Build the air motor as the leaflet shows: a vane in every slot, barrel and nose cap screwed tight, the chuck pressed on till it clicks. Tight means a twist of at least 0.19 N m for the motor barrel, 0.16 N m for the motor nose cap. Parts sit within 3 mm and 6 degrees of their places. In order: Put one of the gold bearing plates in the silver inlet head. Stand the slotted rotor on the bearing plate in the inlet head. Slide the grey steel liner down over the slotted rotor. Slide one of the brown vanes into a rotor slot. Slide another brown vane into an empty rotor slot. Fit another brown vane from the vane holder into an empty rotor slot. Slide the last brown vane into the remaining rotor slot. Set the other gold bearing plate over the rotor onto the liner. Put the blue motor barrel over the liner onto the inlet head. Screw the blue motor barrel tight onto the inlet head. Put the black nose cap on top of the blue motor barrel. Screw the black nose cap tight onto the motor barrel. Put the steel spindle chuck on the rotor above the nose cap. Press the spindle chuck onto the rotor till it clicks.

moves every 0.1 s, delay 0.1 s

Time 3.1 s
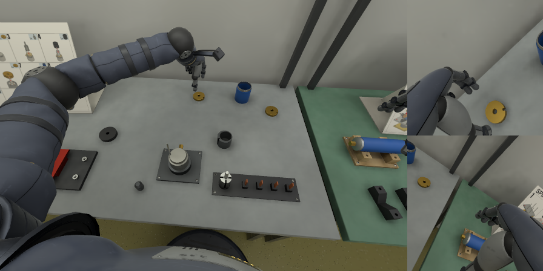C555 R603574309500600500521500598096t515488623i521606624m504606625r487607622l472604602e638546217 L495608391500600500474500403064t515493624i524414625m506413625r490460566l479461559e419563326 E512555

L500508501
L500518501500501500500
L501531500
L501538500500501500500
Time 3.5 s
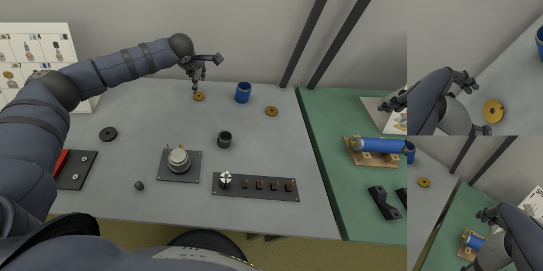C555 R603574309500600500521500598096t515488623i521606624m504606625r487607622l472604602e638546217 L495615391500600500474500404064t515493624i524414625m506413625r490460566l479461559e419567325 E512555

L501534499
L500523500
R500500500 L500511500
hold
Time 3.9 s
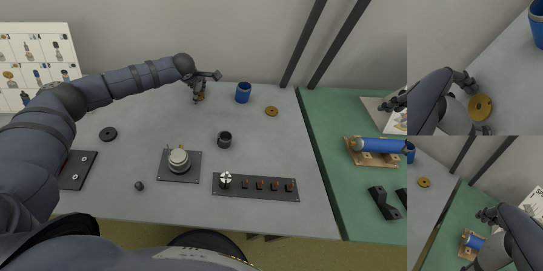C555 R603574309500600500521500598096t515488623i521606624m504606625r487607622l472604602e638546217 L496626391500600500473500404064t515493624i524414625m506413625r490460566l479461559e420572324 E512555

L499501499
Lm501501500
Lt500496500i500504500m501504500
L500501500t500488500i500512500m500512500
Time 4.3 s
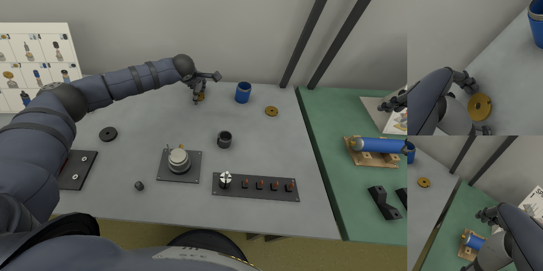C555 R603574309500600500521500598096t515488623i521606624m504606625r487607622l472604602e638546217 L495626391500600500473500404063t515492624i524415625m506413625r490460566l479461559e420572324 E512555

Lt500488500i500512500m500512500
Lt500489500i500507500m500512500
Lt500502500i500500499m500505500
Lt500499500i500502500m500501500
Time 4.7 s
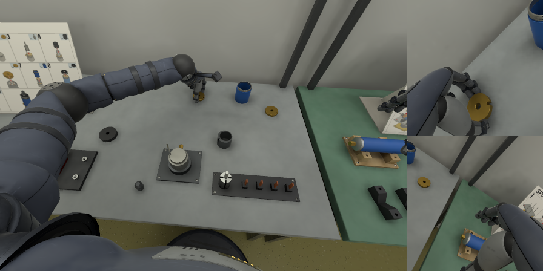C555 R603574309500600500521500598096t515488623i521606624m504606625r487607622l472604602e638546217 L495626391500600500473500404046t515484625i524424625m506424625r490460566l479461559e420572324 E512555

Lt501492499i499506500m500503499r500499498l500500498
Lt501484497i499508499m500506498r500500497
Lt501482497i499508499m500507498r500500497l501500497
Lt501482497i499511498m500509498r500500497
L500500500r500500497l501499497
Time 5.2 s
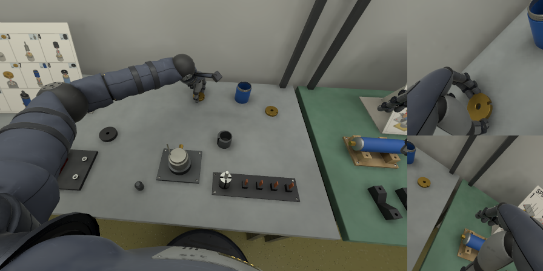C555 R603574309500600500521500598096t515488623i521606624m504606625r487607622l472604602e638546217 L496626391500600500473500404042t515482624i524425625m506424625r490460562l479461556e420572324 E512555

L500494500500501500500r500500497
L499484499500502500500r500500497l500500498e495490501
L498466495500506499500r500499497l500500498e489482501
L498453487500512499500e483477499
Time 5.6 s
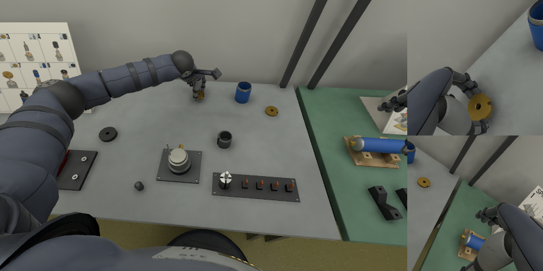C555 R603574309500600500521500598096t515488623i521606624m504606625r487607622l472604602e638546217 L495619390500600500469500405042t515482624i524425625m506425625r490460559l479460554e418568324 E512555

L496452475500524500500
L493459464500536501500r500499498l500499499
L491471459500542500500
L491481457500544499500
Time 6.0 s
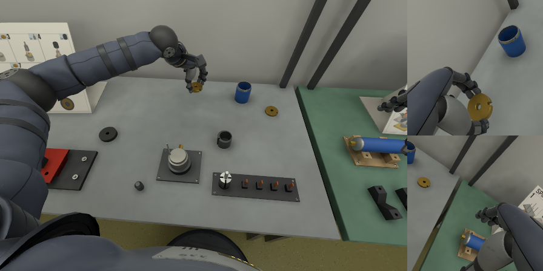C555 R603574309500600500521500598096t515488623i521606624m504606625r487607622l472604602e638546217 L492602376499600501430500429042t515482624i524426625m507425625r490459557l478459552e405561320 E512555

L492488456499544499500r499498499l500499499
L492490456499544500500
L492490457499544500500
L492490457499544500500
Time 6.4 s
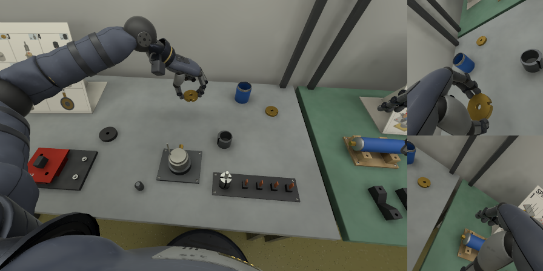C555 R603574309500600500521500598096t515488623i521606624m504606625r487607622l472604602e638546217 L489597358500600501401500486042t515482624i524426625m507425625r490457556l478458551e398561316 E512555

L492491456499545500500e500500500
L492491456499545500500e504499503
L492490457499544500500e507499505
L493490456499544500500e510499507
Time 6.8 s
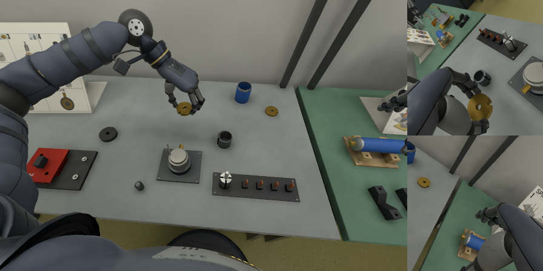C555 R603574309500600500521500598096t515488623i521606624m504606625r487607622l472604602e638546217 L485593339500600501413500549042t515482624i524426625m507425625r490457556l478458551e399561316 E512555

L492491456499545501500e513499509
L492492457499544501500e515500510
L493494460499541500500e514501509
L493498464499536501500
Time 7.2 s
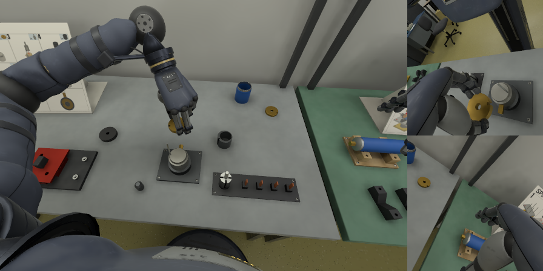C555 R603574309500600500521500598096t515488623i521606624m504606625r487607622l472604602e638546217 L482590321501600501459500591042t515482624i524426625m507425625r490457556l478458551e404560319 E512555

L495503474499526501500
L498506485499515501500
L499505494499507500500
hold
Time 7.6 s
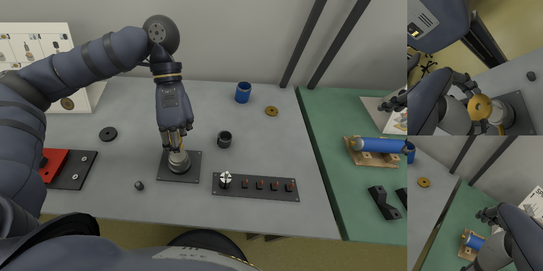C555 R603574309500600500521500598096t515488623i521606624m504606625r487607622l472604602e638546217 L480592313500600500484500599042t515482624i524426625m507425625r490457556l478458551e407562321 E512555

hold
hold
L502501498500499501500
L504503497
L504505497500499500500
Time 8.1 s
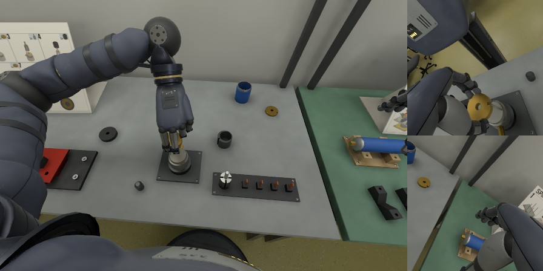C555 R603574309500600500521500598096t515488623i521606624m504606625r487607622l472604602e638546217 L481592313499600500484500599042t515482624i524426625m507425625r490457556l478458551e408562321 E512555

L502505498
L500504499
L500502500
L500501500
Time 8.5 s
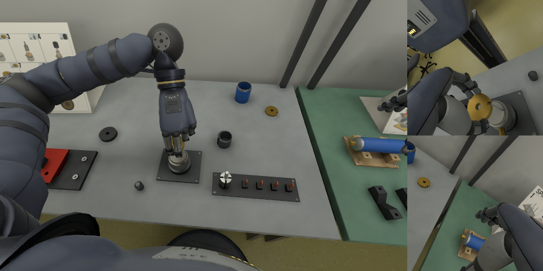C555 R603574309500600500521500598096t515488623i521606624m504606625r487607622l472604602e638546217 L481594312499600500483500599042t515482624i524426625m507425625r490457556l478458551e408563321 E512555

hold
hold
hold
L500502500
L500505500
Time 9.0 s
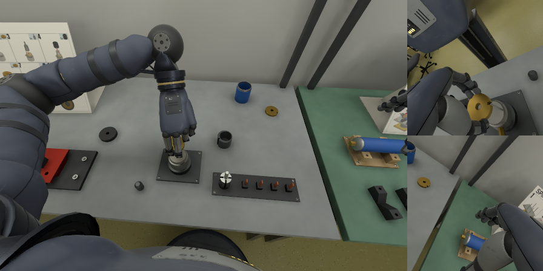C555 R603574309500600500521500598096t515488623i521606624m504606625r487607622l472604602e638546217 L482595312500600500483500599042t515482624i524426625m507425625r490457556l478458551e407564321 E512555

L500509500
L500513500
L500517499
L499519499
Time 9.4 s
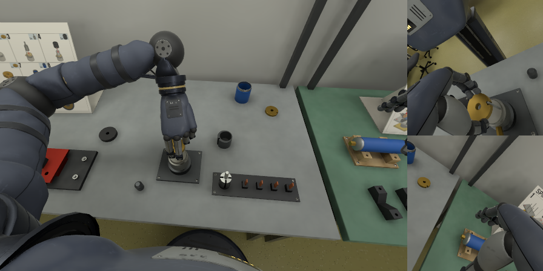C555 R603574309500600500521500598096t515488623i521606624m504606625r487607622l472604602e638546217 L482599312500600500483500599042t515482624i524426625m507425625r490457556l478458551e407566320 E512555

L499518500
L500515500t502482496m499508498
L501511500
L500507500
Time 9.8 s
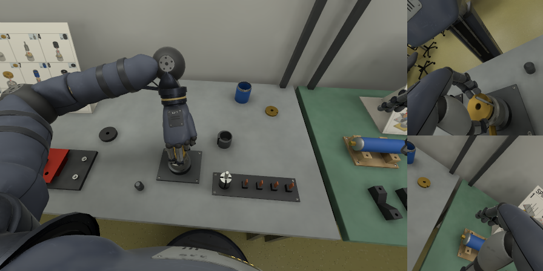C555 R603574309500600500521500598096t515488623i521606624m504606625r487607622l472604602e638546217 L481607312500600499483500599042t515482624i524425625m506425625r490457556l478458551e407570319 E512555

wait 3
Lt501487498i499508499m500506499
Lt500496500i500503500m500502500
L500499500t500501500i500499500m500499500
L500498500t500502500i500498500m500498500e499495501
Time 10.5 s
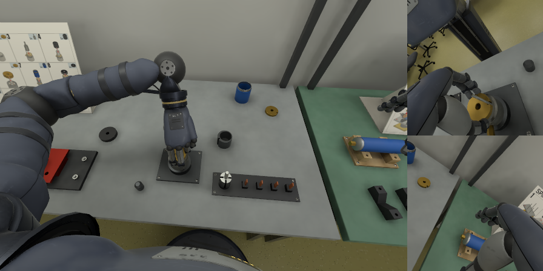C555 R603574309500600500521500598096t515488623i521606624m504606625r487607622l472604602e638546217 L481608312500600499483500599043t515483624i524425626m506425625r490457556l478458551e407570319 E512555

L500492500t500503500i500496500m500497500
L500484500t500504500i500496500m500496500
L500470500t500504500i500495500m500495500r500502504l501502502
L497459501500497500500r500501504l501503503
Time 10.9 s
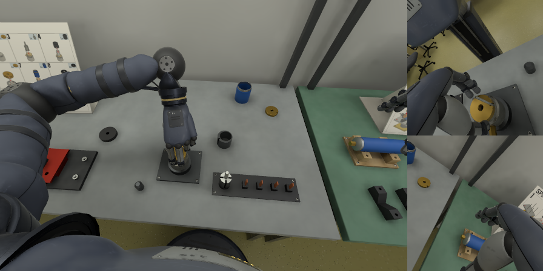C555 R603574309500600500521500598096t515488623i521606624m504606625r487607622l472604602e638546217 L481603312500600500483500599051t515487624i524421626m506421625r490457556l478458551e407566320 E512555

L487458507500484500500m501498500r500502507l501502505
L475464513500470500500
L467474517500462500500r500500504l500500503e451483467
L464484518500459500500r500500502e451484460
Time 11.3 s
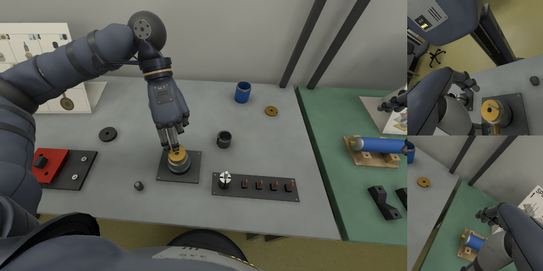C555 R603574309500600500521500598096t515488623i521606624m504606625r487607622l472604602e638546217 L474586316500600500455500589055t515489624i524418626m506418625r490460563l479461556e393558312 E512555

L465490519500459500500r500500502l500500502
L466493519500459500500
L466494519500459500500r500500502l501500502
L465494519500459500500
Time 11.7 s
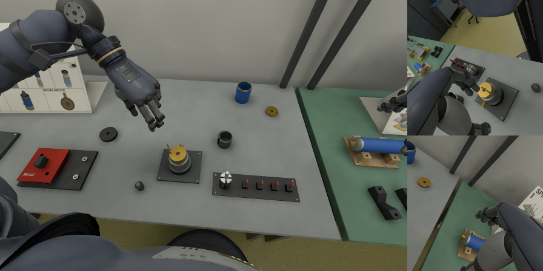C555 R603574309500600500521500598096t515488623i521606624m504606625r487607622l472604602e638546217 L459582325500600500411500546056t515489624i524418626m507418625r490459565l478461558e376553293 E512555

L465493519500459500500
L465493519500459500500
L466493519501460500500
L466494519501460500500
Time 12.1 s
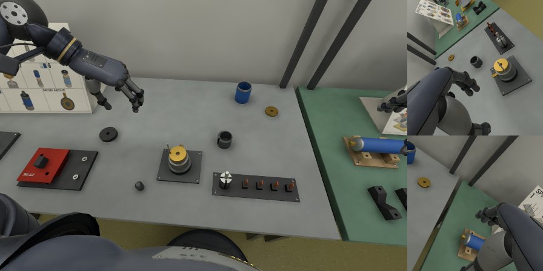C555 R603574309500600500521500598096t515488623i521606624m504606625r487607622l472604602e638546217 L444580333500600499401500486056t515489624i524418626m507418625r490459566l479461559e367548275 E512555

L466494518500459500500
L466493518500459500500
L466493519500459501500e496496481
L466493519500460501500e497500488
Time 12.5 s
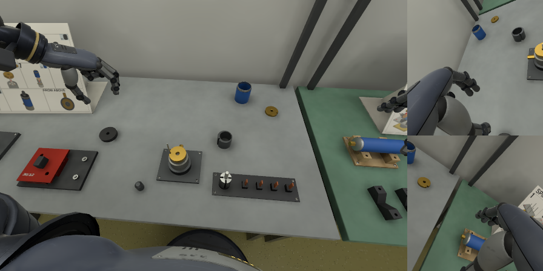C555 R603574309500600500521500598096t515488623i521606624m504606625r487607622l472604602e638546217 L430577341501600500427500432056t515489624i524418626m507418625r490459566l479461559e364545263 E512555

L470494517500463500500
L474495515500468500500
L481497511500477501500
L488497507500485501500
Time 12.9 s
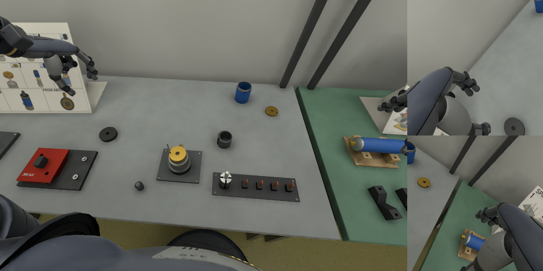C555 R603574309500600500521500598096t515488623i521606624m504606625r487607622l472604602e638546217 L417574348501600500470500405056t515489624i524418626m507418625r490459566l479461559e364545262 E512555

L495499503
L499500501500498500500
hold
hold
